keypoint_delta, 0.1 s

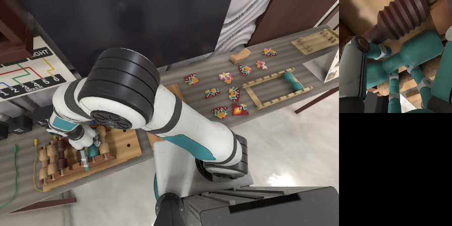R -372 727 190, -5 100 1, 92 4 38, 24, tips 0 -25 141, 117 -38 125, 13 12 150, -13 12 150, -113 -37 129. Base. Camera 844, 0 90 44, 100 0 0

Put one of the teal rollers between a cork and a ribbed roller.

R499501499509501504493500497t500505503i500500500m497493498r501495499l501500500 B500500500
